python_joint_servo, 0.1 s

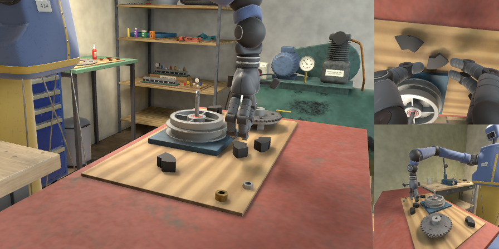R joints 104 29 -125 71 -67 20 -130, 945 -317 73, 0 0 -100, -13 -99 0, 54, tips 0 -39 163, 15 38 165, -15 38 165. Torso joints 717. Camera 1045 -1259 374, -25 92 -29, 96 27 3
arm.servo_j([1.816, 0.513, -2.179, 1.245, -1.169, 0.342, -2.268])
arm.gripper.move(0.054)
arm.move_thumb(0.000, -0.039, 0.163)
arm.move_index(0.015, 0.038, 0.165)
arm.move_middle(-0.015, 0.038, 0.165)
torso.move(0.717)

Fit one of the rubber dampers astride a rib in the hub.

arm.servo_j([1.806, 0.511, -2.183, 1.236, -1.161, 0.342, -2.281])
arm.gripper.move(0.055)
arm.move_thumb(0.000, -0.040, 0.164)
